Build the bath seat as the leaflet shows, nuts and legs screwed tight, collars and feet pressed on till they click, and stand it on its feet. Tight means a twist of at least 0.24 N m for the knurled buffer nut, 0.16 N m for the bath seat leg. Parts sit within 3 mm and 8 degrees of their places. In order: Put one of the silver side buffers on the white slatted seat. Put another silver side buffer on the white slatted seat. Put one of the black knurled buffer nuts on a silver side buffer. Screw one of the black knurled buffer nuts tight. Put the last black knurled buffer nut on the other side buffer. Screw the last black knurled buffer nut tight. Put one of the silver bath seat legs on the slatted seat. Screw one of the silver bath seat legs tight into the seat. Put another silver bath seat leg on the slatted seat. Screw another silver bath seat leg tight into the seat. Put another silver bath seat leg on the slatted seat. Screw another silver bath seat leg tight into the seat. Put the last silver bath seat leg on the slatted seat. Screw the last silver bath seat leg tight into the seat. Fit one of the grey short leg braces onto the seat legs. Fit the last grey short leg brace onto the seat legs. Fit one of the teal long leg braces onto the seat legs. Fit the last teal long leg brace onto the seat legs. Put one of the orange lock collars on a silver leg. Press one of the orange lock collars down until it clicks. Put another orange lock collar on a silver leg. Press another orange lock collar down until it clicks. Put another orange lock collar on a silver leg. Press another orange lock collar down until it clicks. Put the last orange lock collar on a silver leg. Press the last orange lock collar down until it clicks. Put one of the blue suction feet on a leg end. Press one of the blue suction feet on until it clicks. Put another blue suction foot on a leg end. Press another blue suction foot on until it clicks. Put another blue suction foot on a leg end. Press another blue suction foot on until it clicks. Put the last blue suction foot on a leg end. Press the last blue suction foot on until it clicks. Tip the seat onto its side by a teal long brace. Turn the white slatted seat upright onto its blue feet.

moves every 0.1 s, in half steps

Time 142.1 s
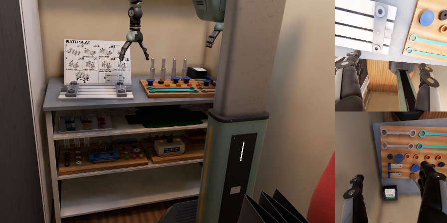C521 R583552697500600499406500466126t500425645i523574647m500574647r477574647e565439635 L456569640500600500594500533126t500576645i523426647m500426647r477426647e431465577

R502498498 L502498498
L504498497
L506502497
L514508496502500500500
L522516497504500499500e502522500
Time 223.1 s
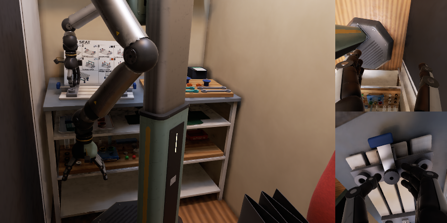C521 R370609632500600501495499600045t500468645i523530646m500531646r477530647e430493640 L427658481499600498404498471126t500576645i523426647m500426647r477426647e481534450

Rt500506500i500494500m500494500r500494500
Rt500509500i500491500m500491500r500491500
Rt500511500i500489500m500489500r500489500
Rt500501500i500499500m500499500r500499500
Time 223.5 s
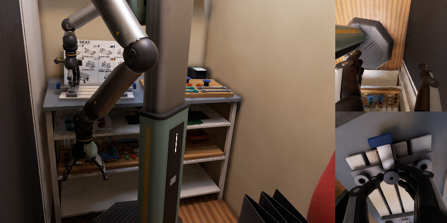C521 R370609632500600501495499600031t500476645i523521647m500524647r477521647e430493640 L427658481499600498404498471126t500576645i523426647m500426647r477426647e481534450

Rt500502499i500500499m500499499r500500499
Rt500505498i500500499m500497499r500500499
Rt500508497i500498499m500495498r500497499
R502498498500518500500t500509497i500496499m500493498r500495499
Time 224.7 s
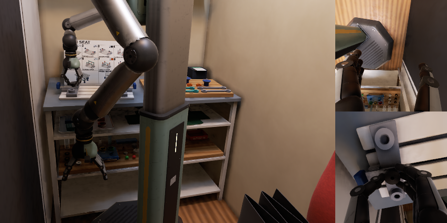C521 R370609632500600501600500499029t500479644i523517645m500525647r477517645e435504640 L427658481499600498404498471126t500576645i523426647m500426647r477426647e481534450

R504500499500614500500
R502500498500612500500
R502500498500616502500
R504500497500614502500
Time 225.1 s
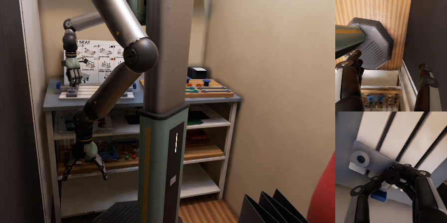C521 R370609633500600500565500424029t500479644i523515645m500525647r477515645e437509639 L427658481499600498404498471126t500576645i523426647m500426647r477426647e481534450

R504500497500614502500
R502500498500614502500
R502502498502616502500
R501502496502616502500
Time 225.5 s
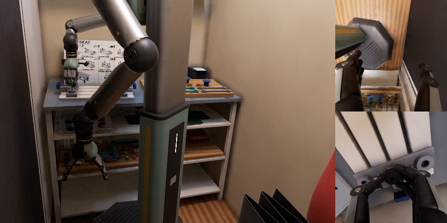C521 R371609633500600500482500402029t500479644i523515645m500525647r477515645e439514638 L428658481499600498404498471126t500576645i523426647m500426647r477426647e481534450

R501500496502614502500
R501500496500614502500
R502502498500616502500
R502502498502614500500
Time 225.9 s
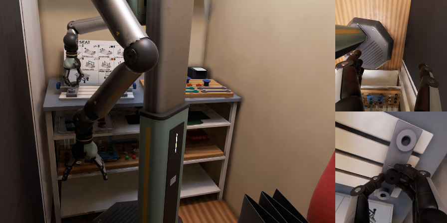C521 R371609632500600500413500450029t500478644i523515645m500525647r477515645e441518636 L427658481499600498404498471126t500576645i523426647m500426647r477426647e481534450

R501502496502614500500t500509497i500499500m500488497r500499500
R502502498502614502500
R502502498502618502500
R502502498500616502500
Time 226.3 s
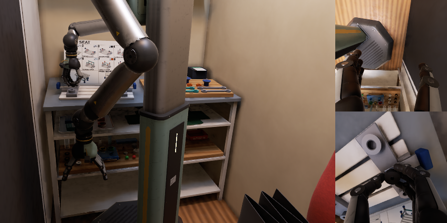C521 R370609632500600500406500534029t500479644i523514645m500525647r477515645e442523632 L427658481499600498404498471126t500576645i523426647m500426647r477426647e481534450

R502502498500614500500
R502502498502598500500
R502502498502554500500
hold
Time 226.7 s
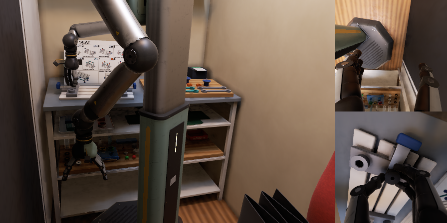C521 R370609632500600500439500579029t500479644i523514645m500525647r477515645e443526630 L427658481499600498404498471126t500576645i523426647m500426647r477426647e481534450

hold
R502498500500500500500
hold
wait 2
Rt500507498
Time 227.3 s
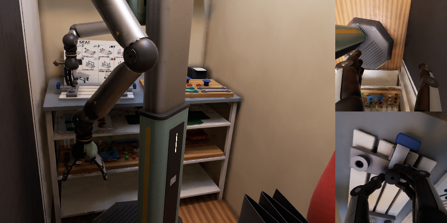C521 R370609632500600500439500579030t500478644i523514645m500526647r477515645e443526630 L427658481499600498404498471126t500576645i523426647m500426647r477426647e481534450

Rt500504499m500494499
Rt500499500m500500501
Ri500501500m500501500r500501500
Rt500499500
Rt500499500i500502500m500501499r500502500
Rt500498500i500503500m500501500r500503500
Rt500494500i500507501m500505500r500507501
Rt500490500i500513501m500507500r500513501
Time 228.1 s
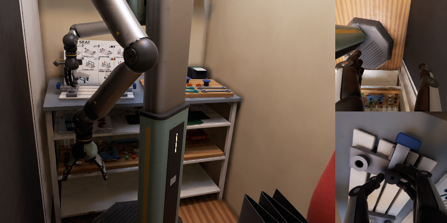C521 R370609632500600500439500579037t500475644i523519645m500529647r477519645e443526630 L427658481499600498404498471126t500576645i523426647m500426647r477426647e481534450

Rt500492500i500512501m500505499r500512501
Ri500509501
Rm500499499
Rm500498500r500502500
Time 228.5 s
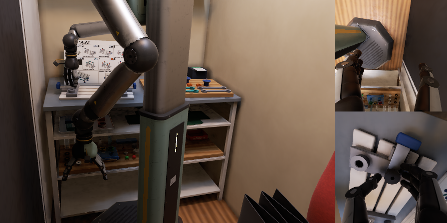C521 R370609632500600500439500579047t500468645i523529647m500533646r477529646e443526630 L427658481499600498404498471126t500576645i523426647m500426647r477426647e481534450

R502500500500468500500i500501500
R504500499500422500500i500501500
R504500501500394500500m500499500
R504498501498386498500
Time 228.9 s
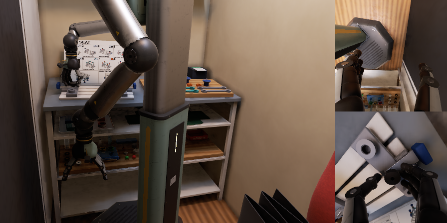C521 R371610632500600501405500530045t500468645i523530647m500531647r477530646e443524632 L427658481499600498404498471126t500576645i523426647m500426647r477426647e481534450

R502498502498384498500
R502498502500388500500
R500498502500386500500
R500498502500388498500
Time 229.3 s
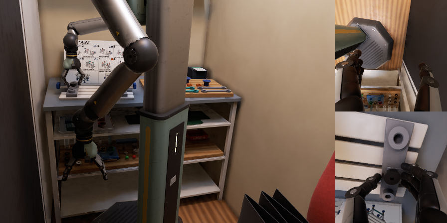C521 R370610632500600501415500447045t500468645i523530647m500531647r477530646e442520635 L427658481499600498404498471126t500576645i523426647m500426647r477426647e481534450

R500498502500386498500
R500496500498386498500
R500496500498384498500
R500498500500386500500
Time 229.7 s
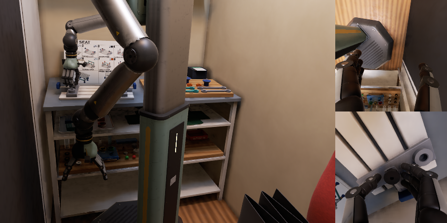C521 R370610633500600500486500401045t500468645i523530647m500531647r477530646e439515637 L427658481499600498404498471126t500576645i523426647m500426647r477426647e481534450

R500498498500386500500
R500498498500388500500
R498498498500386498500
R500498498500386498500
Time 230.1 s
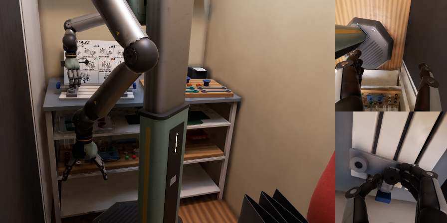C521 R370610632500600501565500424045t500468645i523530647m500531647r477530646e437511638 L427658481499600498404498471126t500576645i523426647m500426647r477426647e481534450

R500496498498386500500
R502498500498384500500
R502498498500386498500
R500498498500386500500
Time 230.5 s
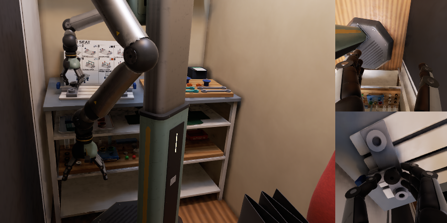C521 R370610632500600500600500503045t500468645i523530647m500531647r477530646e435506639 L427658481499600498404498471126t500576645i523426647m500426647r477426647e481534450

R499498496500388500500
R502498498500386500500
R502496498500386498500
R504496497500388498500
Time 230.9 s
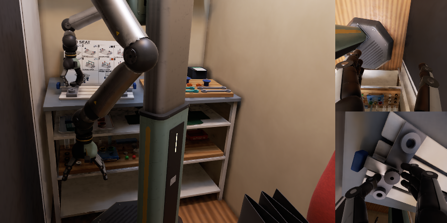C521 R370610632500600500563500578045t500468645i523530647m500531647r477530646e433500640 L427658481499600498404498471126t500576645i523426647m500426647r477426647e481534450

R504498497500388500500
R504498499500388500500
R502498500500414500500
R502498500500464500500
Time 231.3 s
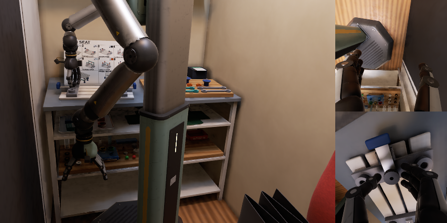C521 R370610632500600501499499600045t500468645i523530647m500531647r477530646e431495640 L427658481499600498404498471126t500576645i523426647m500426647r477426647e481534450

hold
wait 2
Rt500503500i500496500m500496500r500497500
Rt500507500i500493500m500493500r500493500
Rt500510500i500490500m500490500r500490500
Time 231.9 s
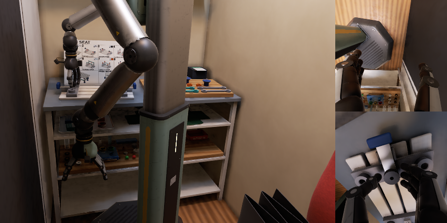C521 R370610632500600500498500600041t500470645i523527647m500528647r477528646e431495640 L427658481499600498404498471126t500576645i523426647m500426647r477426647e481534450

Rt500511500i500490500m500489500r500489500
Rt500501500i500500499m500499500r500501500
Rt500502499i500501499m500499499r500502500
Rt500505497i500501499m500496498r500502499
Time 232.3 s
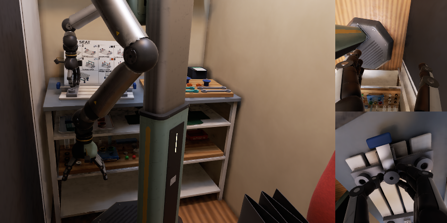C521 R370609632500600501498499600033t500475645i523522646m500526647r477522646e431495640 L427658481499600498404498471126t500576645i523426647m500426647r477426647e481534450

Rt500507497i500498499r500499499
R502498500500530500500t500509497i500495499m500492498r500495499
R500498500500576500500t500504499i500497500m500493499r500498500
R500498500500606502500t500502500i500499501m500494499
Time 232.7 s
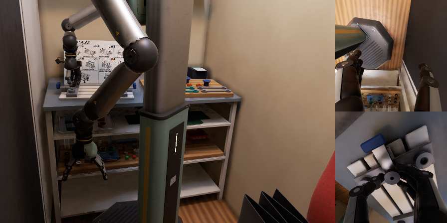C521 R370610631500600500525500597030t500478643i523519645m500525647r477520645e431497640 L427658481499600498404498471126t500576645i523426647m500426647r477426647e481534450

R500498500500614502500t500501501i500501501r500501501
R502500500500616502500t500502500
R502500500500616502500t500504499i500499500m500493498r500499500
R502498500500616502500t500505498
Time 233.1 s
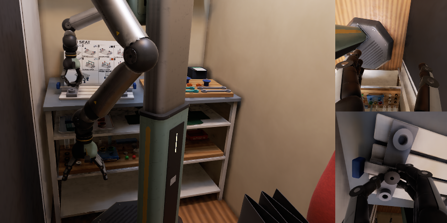C521 R370610632500600500590500544030t500477644i523519646m500525647r477521646e434502640 L427658481499600498404498471126t500576645i523426647m500426647r477426647e481534450

R502498500500616500500t500506498i500498499m500492498r500498499
R502500500500614500500t500507498i500498499r500498499
R502500498500614502500
R502498498500614502500t500508498i500498500m500490498r500497500
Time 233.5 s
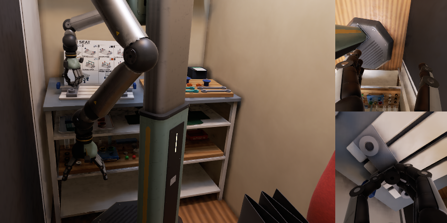C521 R370610632500600500591500459029t500478644i523518645m500525647r477519645e436508639 L427658481499600498404498471126t500576645i523426647m500426647r477426647e481534450

R504498497500616502500i500498500r500498500
R504500497500614502500
R502500498500616500500i500498500r500499500
R502500498500614500500
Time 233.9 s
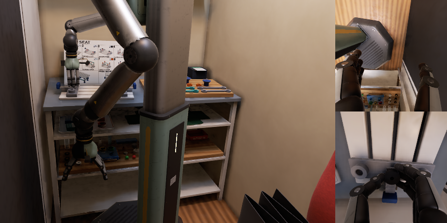C521 R370610633500600500527500404029t500478644i523516645m500525647r477517645e438513638 L428658481499600498404498471126t500576645i523426647m500426647r477426647e481534450

R504500497502614502500
R504500497502612502500
R502500498500616502500
R502500498500612500500
